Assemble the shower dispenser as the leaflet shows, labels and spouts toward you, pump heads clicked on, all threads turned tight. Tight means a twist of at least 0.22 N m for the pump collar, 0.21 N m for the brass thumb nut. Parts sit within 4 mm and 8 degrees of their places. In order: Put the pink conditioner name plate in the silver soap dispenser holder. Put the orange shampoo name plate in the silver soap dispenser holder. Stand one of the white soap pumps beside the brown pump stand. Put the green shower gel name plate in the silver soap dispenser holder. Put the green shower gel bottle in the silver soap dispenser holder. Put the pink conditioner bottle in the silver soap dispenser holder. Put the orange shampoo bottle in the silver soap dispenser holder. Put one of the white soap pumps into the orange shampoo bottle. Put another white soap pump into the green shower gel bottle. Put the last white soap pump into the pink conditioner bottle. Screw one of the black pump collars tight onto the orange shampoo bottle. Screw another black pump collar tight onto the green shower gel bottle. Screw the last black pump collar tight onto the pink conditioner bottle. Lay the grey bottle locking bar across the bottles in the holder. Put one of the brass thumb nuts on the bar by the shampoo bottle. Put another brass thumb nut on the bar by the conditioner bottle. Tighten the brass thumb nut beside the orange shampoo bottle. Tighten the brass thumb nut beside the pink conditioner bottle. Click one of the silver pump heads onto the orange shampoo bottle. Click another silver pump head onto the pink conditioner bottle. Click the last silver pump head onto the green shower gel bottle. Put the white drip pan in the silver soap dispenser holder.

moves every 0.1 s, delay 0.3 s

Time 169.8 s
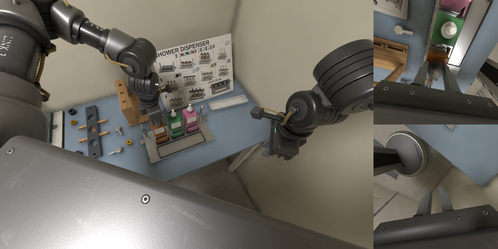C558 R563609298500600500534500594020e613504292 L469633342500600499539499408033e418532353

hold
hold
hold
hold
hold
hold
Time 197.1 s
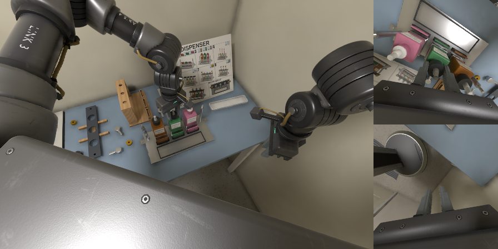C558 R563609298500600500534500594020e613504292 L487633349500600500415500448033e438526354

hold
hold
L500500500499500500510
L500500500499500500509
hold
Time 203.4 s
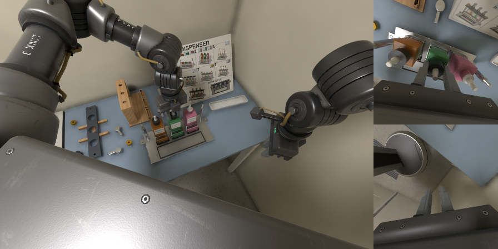C558 R563609298500600500534500594020e613505292 L487633349500600500593500537033e436532355

L500499499499561499500
L500499500500561499500
L500500500500563500500e504491499
L501500500500563500500e502498500
L501499499500563500500
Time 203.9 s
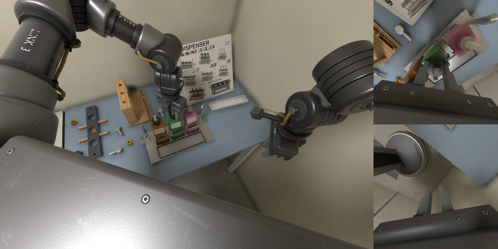C558 R563609298500600500534500594020e613504292 L487633349500600500577500437033e438528355

L500499499500563500500
L500500499500563500500
L500500499499563500500e499503500
L500500499499558500500
L500500499500539500500
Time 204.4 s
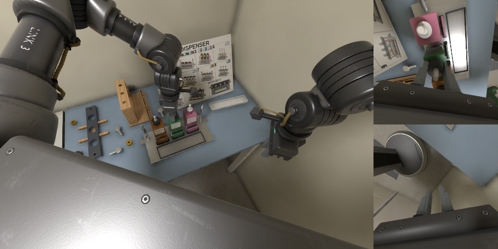C558 R563610298500600500534500594020e613505292 L487633349500600500480500402034e439527354

hold
hold
hold
L499500500500502500515
hold
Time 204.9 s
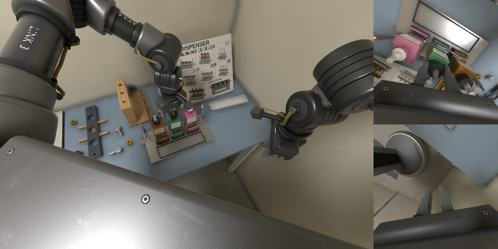C558 R563609298500600500534500594020e613504292 L488633349500600500418500442033e439526354

hold
hold
hold
hold
hold
hold
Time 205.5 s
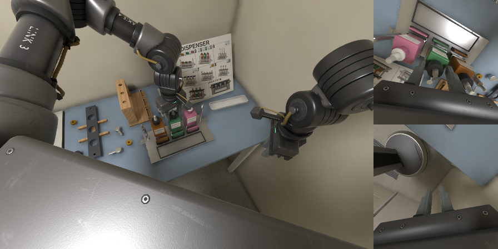C558 R563609298500600500534500594020e613504292 L487633349500600500417500443048e439526354

L500491500
L500477500
L497463500
L490454499
L475458500
L456475500
L443492500
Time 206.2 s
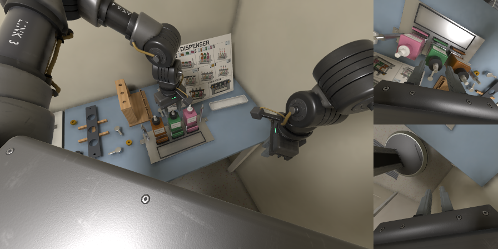C558 R563609298500600500534500594020e613504292 L487625349500600500417500444048e436520353

L441503501e440513488
L447507501e445517487
L457507500
L472505499
L488501499
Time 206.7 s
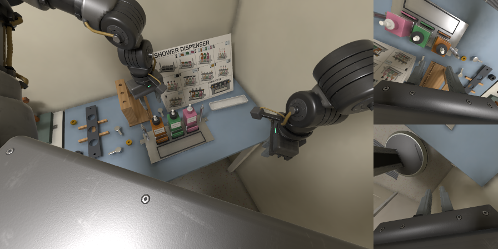C558 R563609298500600500534500594020e613504292 L465614350501600500417500444048e411515346

L498500500
hold
hold
hold
hold
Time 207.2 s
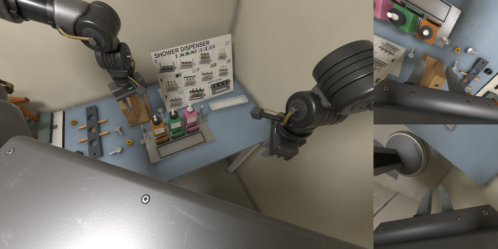C558 R563609298500600500534500594020e613504292 L452615350500600500417500444048e398519342

B491500500
B477500501
B461500501
B450500501
B444500501
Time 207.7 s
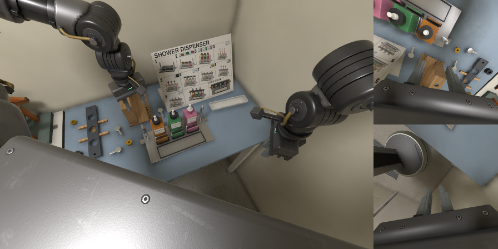C558 R563609298500600500534500594020e613504291 L452616349500600500417500444048e398518341

B444500502
B451500502
B464500501
B479500500
hold
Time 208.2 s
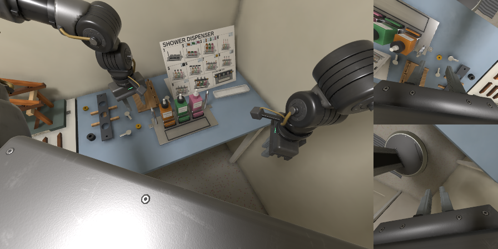C558 R563609299500600500534500594020e614504294 L452615350500600500417500444048e399519344

hold
hold
hold
hold
hold
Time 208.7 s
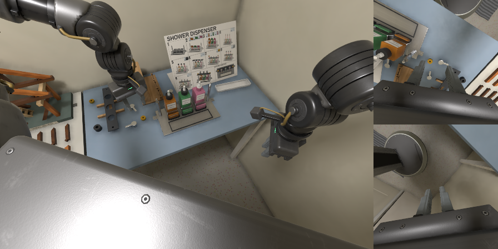C558 R563609298500600500534500594020e613504293 L452616350500600500417500444048e398519343

hold
hold
L491506501500487500500
L480512500500474500500
L469519500500462500500
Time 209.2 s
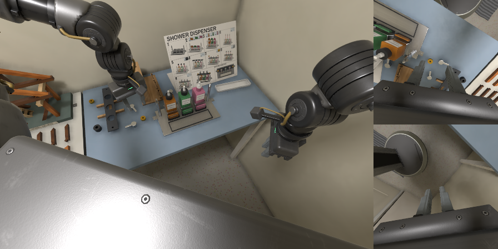C558 R563609298500600500534500594020e613504293 L452615350500600500417500444048e399519343

L464522501500455500500e467527486
L462523501500451500500
L462523501500450500500
L463523501500450500500
L462524500500449500500
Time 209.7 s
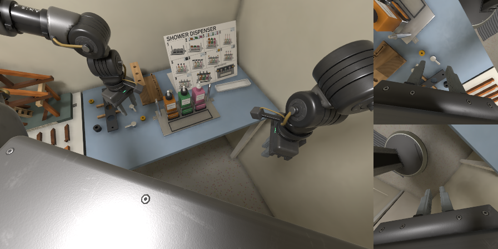C558 R563609298500600500534500594020e613504292 L441623350500600500455500411048e388526339

L462523500501450500500
L462523501501450501500
L462523501500450501500
L462524501500450500500e480519478
L462524501500450500500e483518477
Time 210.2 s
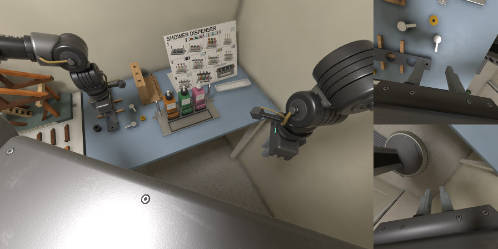C558 R563609298500600500534500594020e613504292 L421635351501600500543500410048e372538327

L462523500500450500500
L463523500501451500500
L466523500501454500500
L473521501500463500500
L481517501500474500500
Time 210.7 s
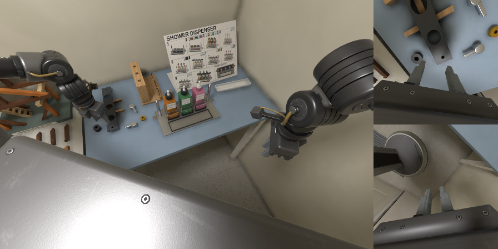C558 R563609298500600500534500594020e613504292 L401647352500600500598500479048e363546317

L490510501500486501500
hold
hold
hold
L500508499
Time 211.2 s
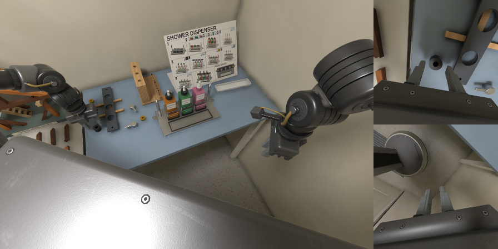C558 R563609298500600500534500594020e613504292 L389657352500600500593500536048e361550312

L500516499
L500517500500501500500
L501513501
L501507500
hold
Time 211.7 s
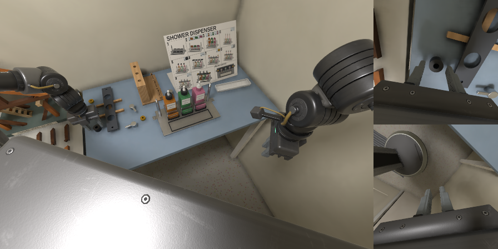C558 R563609298500600500534500594020e613504292 L389660352500600500593500537048e361551314

hold
hold
L500500500500500500460
L500500500500500500460
L500499500500500500460
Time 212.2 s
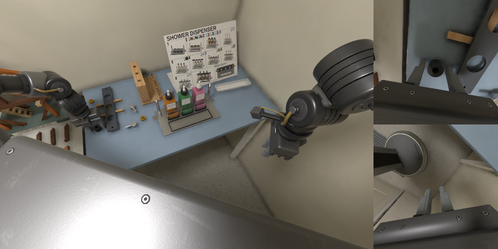C558 R563609298500600500534500594020e613504292 L389664352500600500593500536048e363553315

L500499500500500500460
L500500500500500500490
L500500499500500500490
L500500499500500500490
hold
hold
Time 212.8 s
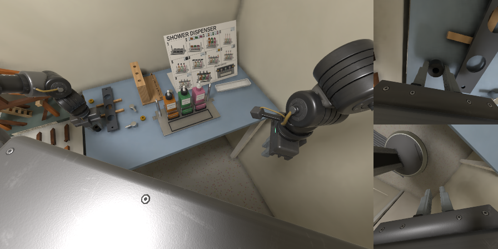C558 R563609298500600500534500594020e613504292 L389664352500600500593500536033e363552315

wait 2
L503484501500497500500
L510469503500492500500
L526461508500482500500e503487506
L543462513500472500500e513487520
L553464518500467500500
L556466519499466500500
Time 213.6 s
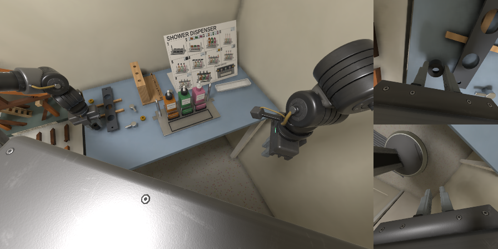C558 R563609298500600500534500594020e613504292 L391658352500600500591500541033e361551313

L558467519499465500500
L558467518500464500500
L558467517500465499500e541478535
L558466518500465499500e546467534
L558467519500464500500e548467531
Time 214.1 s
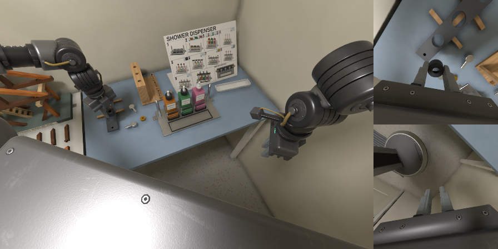C558 R563609298500600500534500594020e613505292 L416639360500600500555500583033e372545328

L559469519500464500500e553471528
L560475519500465500500e555476525
L562480520500465500500e558480522
L564486520500465499500e563486519
L564490520500465499500e563491515
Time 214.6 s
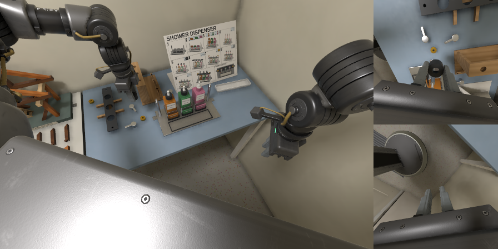C558 R563609298500600500534500594020e613504292 L447622370500600500495500600033e396531344

L565492521500464500500
L565493520500465500500e566499507
L564493520501466500500e569500502
L564493521501465500500e572504497
L562497520501466499500e573513493
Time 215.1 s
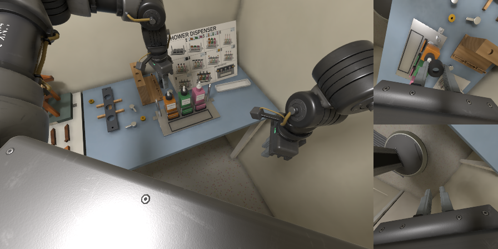C558 R563609298500600500534500594020e613504292 L480615380500600500437500577033e430525353

L558503518501468499500e574517487
L538514512501475500500e554520488
L519523507501483500500
L504519503501491499500
hold
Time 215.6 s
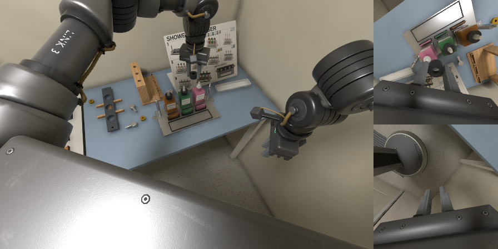C558 R563609298500600500534500594020e613504292 L513613390500600499404500527033e468529351

L497500501500499500500
hold
hold
L501505498
L499510498
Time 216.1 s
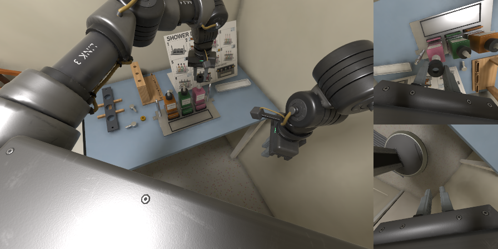C558 R563609298500600500534500594020e614504292 L518620391500600500401500511033e476535349

L498513499
L499513499
L501514499
L501513500
L500512500
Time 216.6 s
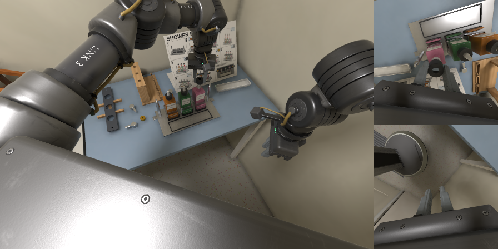C558 R563609298500600500534500594020e613504292 L518623391500600500401500511033e475537349

L499509500
L500506500
L500505500
hold
hold
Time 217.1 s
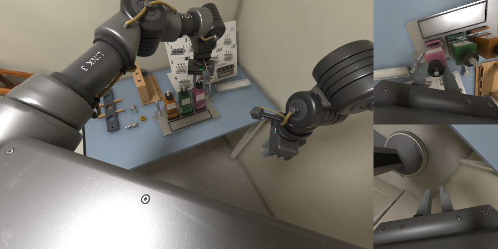C558 R563609298500600500534500594020e613504292 L518629391500600500401500511033e476541349

hold
hold
L500506500499524500500
L500507500499548500500
L499508500499559500500
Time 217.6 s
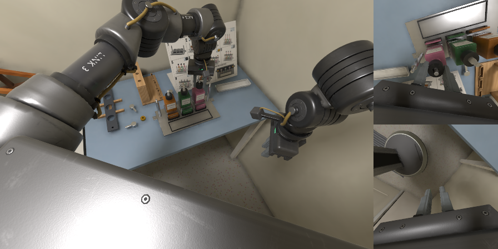C558 R563609298500600500534500594020e613504293 L518629391500600501401500511033e476542349

L499509500499560500500
L500509500499560500500e501502499
L500509500499560500500e500506500
L500510500499560500500e500507499
L501510500499561500500e501506499
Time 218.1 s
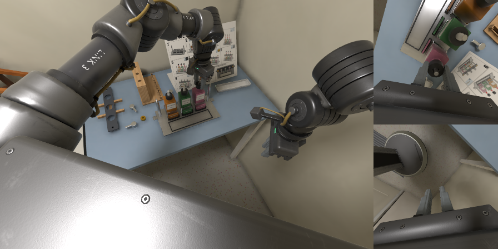C558 R563609299500600500534500594020e613505293 L518629392500600501442499582033e477538349

L501510499499561500500e501507499
Re500499499 L500510500499560501500e502507500
L500510500499560501500e502506499
L501510498499561501500e502506499
L501509499498560501500e503505500
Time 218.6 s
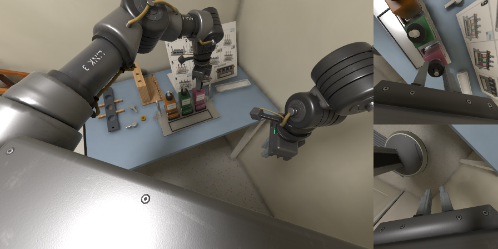C558 R563610299500600500534500594020e613506293 L518631392500600501543499590033e476540350

L500509499498561501500e503506500
L500509498498560501500e503506500
L500509498499560501500e502504499
L500509498499560501500e502505500
L500508499499560501500e502505501
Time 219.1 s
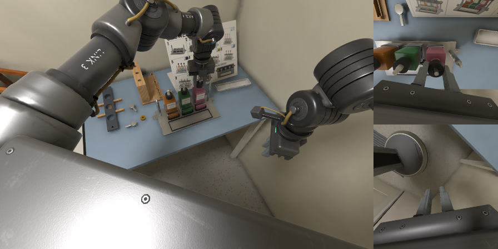C558 R563609299500600500534500594020e613504293 L518629392500600501600500505033e476538349

L500508499499560501500e502504501
L501506500499560500500e501503501
L500503501499559499500e498501502
L500502500500559499500e499501500
Re500500501 L501501500500559500500e500501500
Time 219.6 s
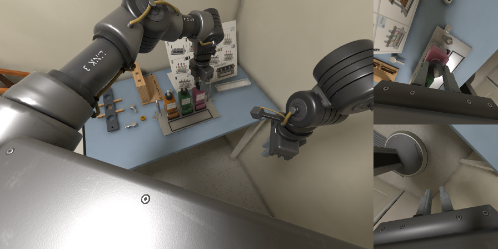C558 R563609298500600500534500594020e613504292 L518631391499600500552500415032e477539349

L501501500500560500500e500500500
L501501500500560500500
L501501500500555499500
L501501500500536499500
hold
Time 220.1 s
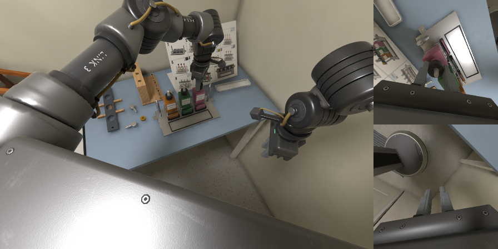C558 R563609298500600500534500594020e613504293 L518631391499600500451500413032e477539349

hold
hold
L501501500500500499510
hold
hold
hold
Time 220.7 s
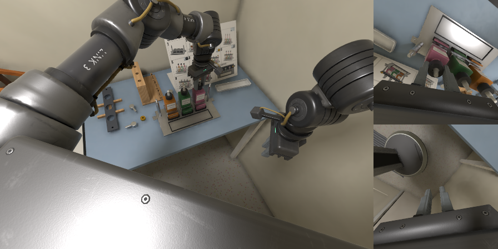C558 R563609298500600500534500594020e613504292 L518631391499600500419500441032e477536348

hold
hold
L499499500500486500500
L500500500500463500500
L500500500500445500500
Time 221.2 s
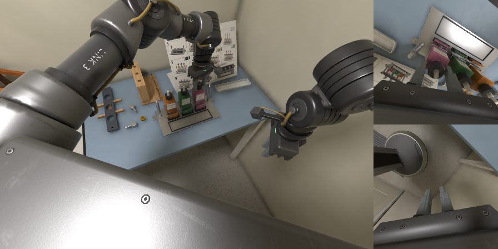C558 R563609298500600500534500594020e613504292 L518631391500600500419500441042e477536348

L500501499500439500500
L500500500500438500500
L499500500500439500500
L499500500500439500500
L499500499500438500500e501506500
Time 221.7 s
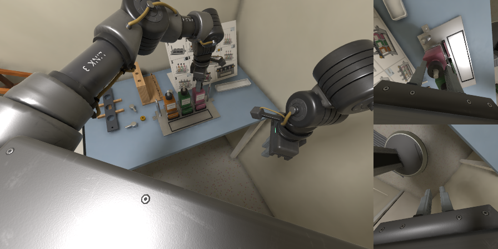C558 R563609298500600500534500594020e613504292 L518631391500600500485500401042e476540349

Re500501501 L500500500500438500500e502501499
L500500500500438500500
L500501499500439500500e500503501
L500498500500439500500e499497500
L500500500500439500500e500497500
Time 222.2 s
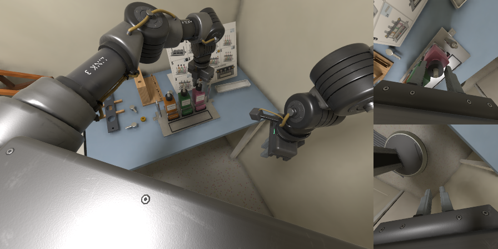C558 R563610298500600500534500594020e613505293 L518632391500600500582500443042e477545349

L500500500500438500500e500500500
L500499500500438500500e500500500
L500500499500438500500e500501500
L500500500500438500500e500500500
L500501500500438500500e500500500
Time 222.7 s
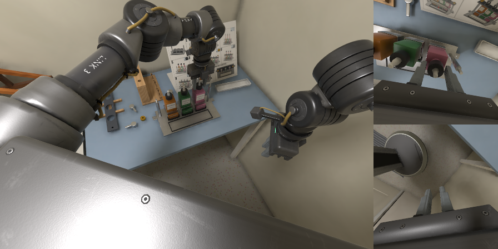C558 R563609298500600500534500594020e613504292 L518631391500600500588500548042e476545349

L500500500500439500500e501500500
L500499500500439500500e500499500
L500500500500438500500e500500500
L500500499500438500500e500500501
L500499500500438500500e500500500
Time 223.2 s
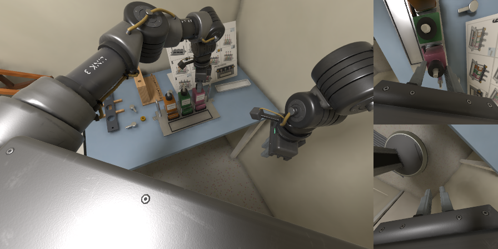C558 R563610298500600500534500594020e613505293 L518632391500600500495500600042e476546349

L499500500500438500500e500500500
L500501500500438500500e501502500
L500499500500438500500
L500501499500452500500
L500499500500475500500
